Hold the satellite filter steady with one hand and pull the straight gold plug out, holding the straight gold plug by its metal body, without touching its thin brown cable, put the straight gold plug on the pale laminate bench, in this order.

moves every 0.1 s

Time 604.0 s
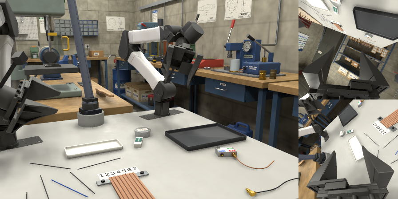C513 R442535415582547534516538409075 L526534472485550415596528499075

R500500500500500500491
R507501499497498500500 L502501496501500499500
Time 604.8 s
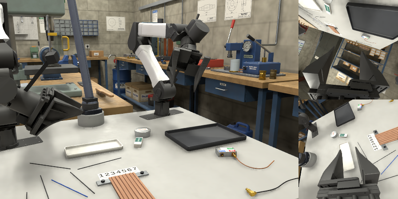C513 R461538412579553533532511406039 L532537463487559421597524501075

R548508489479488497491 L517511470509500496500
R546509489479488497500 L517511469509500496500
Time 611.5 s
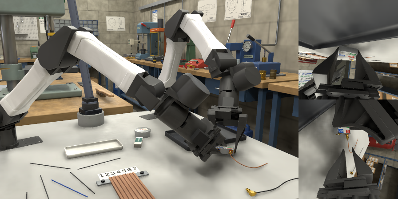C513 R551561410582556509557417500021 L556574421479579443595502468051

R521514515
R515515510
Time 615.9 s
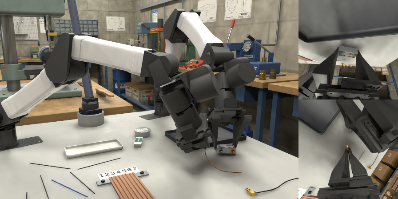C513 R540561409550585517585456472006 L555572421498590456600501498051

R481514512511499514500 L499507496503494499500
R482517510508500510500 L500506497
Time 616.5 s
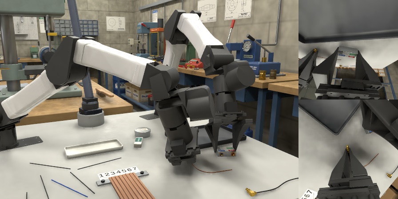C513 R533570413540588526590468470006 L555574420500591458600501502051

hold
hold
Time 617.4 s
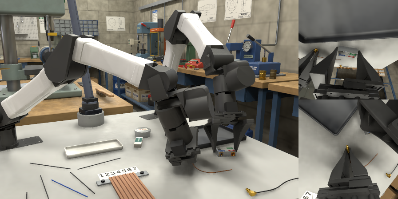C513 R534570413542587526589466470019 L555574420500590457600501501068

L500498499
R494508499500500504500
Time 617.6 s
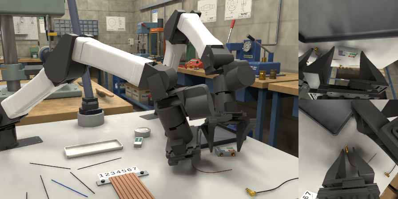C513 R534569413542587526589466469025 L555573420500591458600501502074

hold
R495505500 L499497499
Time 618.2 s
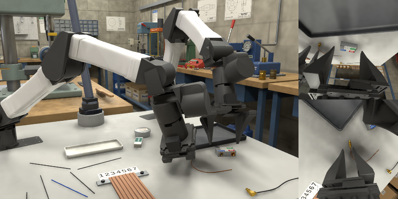C513 R529566410538589526591469471025 L555566423501591458600501504074

R473458484493491498500 L505455520500489499500
R472459486492490497500 L508459524500487500500
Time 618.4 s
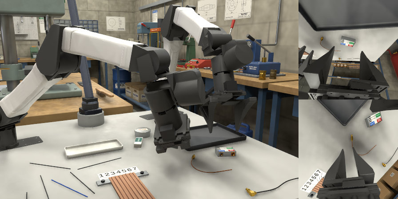C513 R524559408538589525592467478025 L556559426504591458599501511074

R474466489492490498500 L508468526500488500500
R476473492493491498500 L507475524500489500500
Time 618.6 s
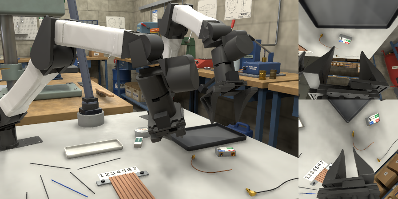C513 R520553406538590522592465485025 L558554430507591459598501518074

R483484495 L505484516
hold
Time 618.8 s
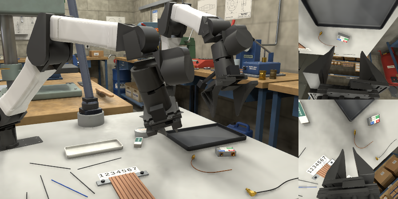C513 R517551405538590522593464489025 L558551433508591459598501521074

L501497504
hold
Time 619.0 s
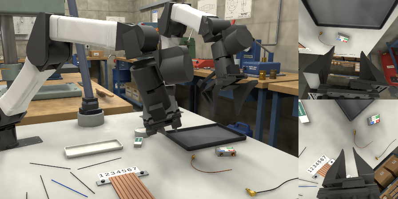C513 R517551405538590522593464489025 L558551433508591459598501521074

hold
hold
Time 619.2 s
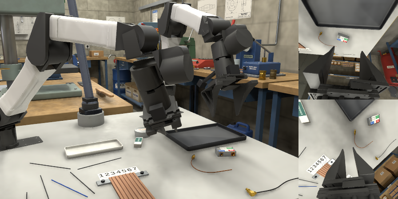C513 R517551405538590522593464489025 L558551433508591459598501521074

hold
hold
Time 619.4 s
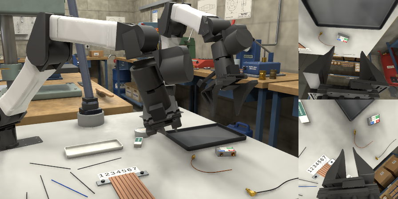C513 R517551405538590522593464489025 L558551433508591459598501521074

hold
hold
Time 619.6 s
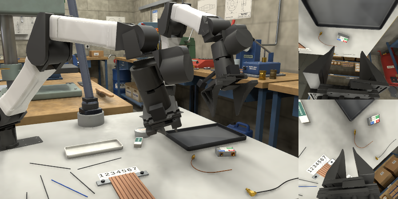C513 R517551405538590522593464489025 L558551433508591459598501521074

done
